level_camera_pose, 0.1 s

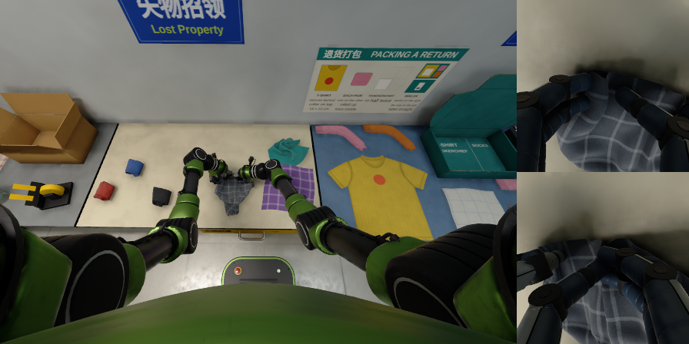R -96 929 449, -44 88 17, 89 45 -3, 0, tips 0 -2 145, 12 3 147, -12 3 146. L -183 935 450, 1 100 -1, 97 -1 24, 22, tips 0 20 145, 12 -19 146, -12 -19 146. Base. Head 0 62. Camera 1754, 0 88 47, 100 0 0
R476732362456588517589545497000t500500500i500500500m500500500 L454734362501600499597499524022t500500500i500500500m500500500 B500500500 E500500

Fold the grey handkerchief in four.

Rt500512493i500490495m500491496 L456735362501600499597499525022i500499500 E501500
